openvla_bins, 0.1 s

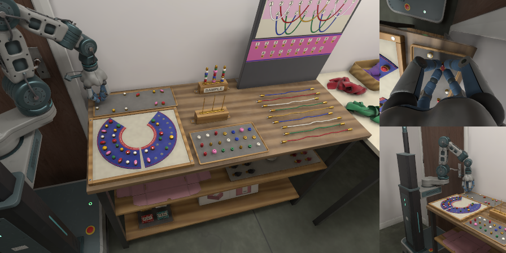R -418 -137 1085, -7 66 74, 30 -70 65, 13, tips 0 -17 158, 18 0 158, 0 15 158, -15 0 157. Base. Camera 787, 7 -67 -74

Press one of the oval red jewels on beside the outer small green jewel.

138 131 119 128 135 136 15 128 128 128 128 128 128 128 128 128 128 128 128 128 128 128
